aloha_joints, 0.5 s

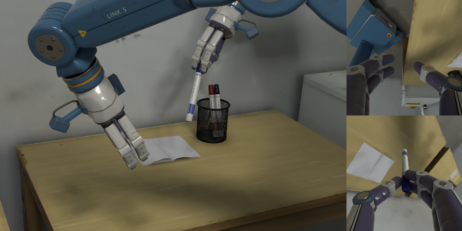R joints 140 28 88 18 -42 -120, 634 -288 991, 29 47 -83, -2 87 49, 4, tips 0 -12 145, 12 9 146, -12 11 147. L joints 113 -2 47 23 -84 131, 631 122 951, -31 -37 -88, 73 -68 3, 30, tips 0 24 146, 12 -23 146, -12 -23 146. Torso joints 711. Camera 299 863 1330, 31 -88 -36, -94 -34 4
[1.975, -0.029, 0.826, 0.401, -1.468, 2.293, 0.24, 0.000, 0.024, 0.146, 0.012, -0.023, 0.146, -0.012, -0.023, 0.146, 2.444, 0.492, 1.530, 0.314, -0.734, -2.096, 0.03, 0.000, -0.012, 0.145, 0.012, 0.009, 0.146, -0.012, 0.011, 0.147, 0.711]

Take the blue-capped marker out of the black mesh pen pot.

[1.927, -0.028, 0.895, 0.612, -1.411, 2.526, 0.24, 0.000, 0.024, 0.145, 0.012, -0.023, 0.146, -0.012, -0.023, 0.146, 2.427, 0.175, 1.754, 0.818, -0.560, -1.977, 0.00, 0.000, -0.006, 0.143, 0.012, 0.005, 0.145, -0.012, 0.005, 0.145, 0.711]
